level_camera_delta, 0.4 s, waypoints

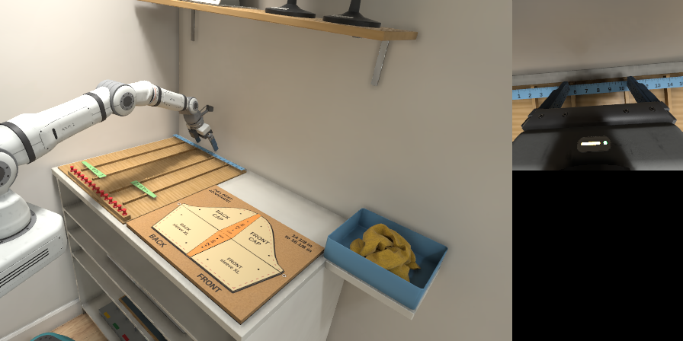R -162 612 1422, 33 87 36, 75 -1 -66, 110. Base. Camera 665, 5 45 89, 99 -10 0

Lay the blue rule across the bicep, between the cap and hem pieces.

R499505502501500499500 B500500500
